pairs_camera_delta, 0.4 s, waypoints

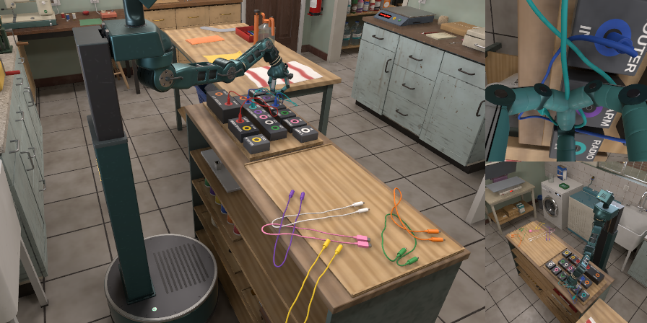R 163 -325 1900, -2 84 54, -100 2 -6, 0, tips 0 -5 135, 7 4 136, -8 5 137. Base. Camera 1717, 1 -84 -54

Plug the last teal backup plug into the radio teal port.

position x=-5 y=-41 z=-30 rotation rx=+0.0 ry=-0.1 rz=+0.0 grip=+2 thumb thumb_x=+0 thumb_y=+11 thumb_z=-9 index index_x=-17 index_y=-10 index_z=-14 middle middle_x=+17 middle_y=-10 middle_z=-16 | base forward=+0 left=+0 turn_left=+0.0
